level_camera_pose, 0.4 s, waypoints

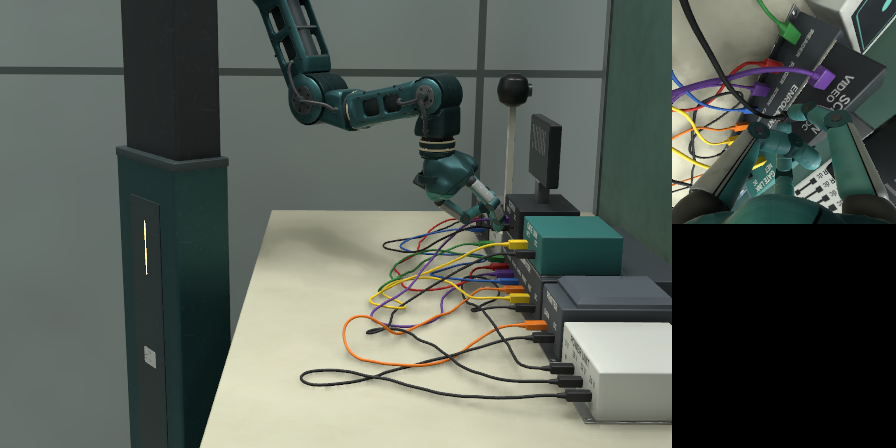R 267 374 1579, 66 75 2, 75 -66 2, 20, tips 0 29 103, 12 7 150, -11 6 149. Base. Camera 480, 0 23 97, 100 -1 0
R567593645566575502575434502020t500500500i500500500m500500500 B500500500

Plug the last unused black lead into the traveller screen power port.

R568593645567574502574433502006t500500501i485491491m514493491
